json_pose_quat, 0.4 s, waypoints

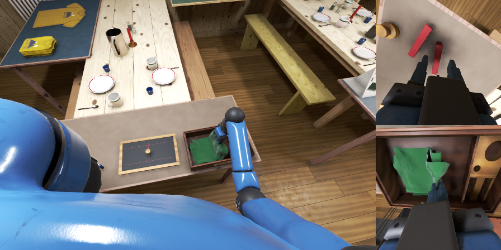R 487 -33 109, -5 9 -99, 63 -77 -10, 4. L 129 796 93, -10 9 -99, 70 71 0, 46. Base. Camera 95 21 867, 49 15 -86, 29 -96 0
{"right": {"position": [0.487, -0.033, 0.109], "rotation": [0.052, -0.941, -0.333, 0.009], "gripper": 0.004}, "left": {"position": [0.129, 0.796, 0.093], "rotation": [0.064, -0.379, -0.923, -0.025], "gripper": 0.046}, "base": [0.000, 0.000, 0.000]}

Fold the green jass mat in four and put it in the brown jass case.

{"right": {"position": [0.502, -0.060, 0.070], "rotation": [0.028, -0.942, -0.334, 0.004], "gripper": 0.005}, "left": {"position": [0.129, 0.796, 0.092], "rotation": [0.065, -0.379, -0.923, -0.026]}}
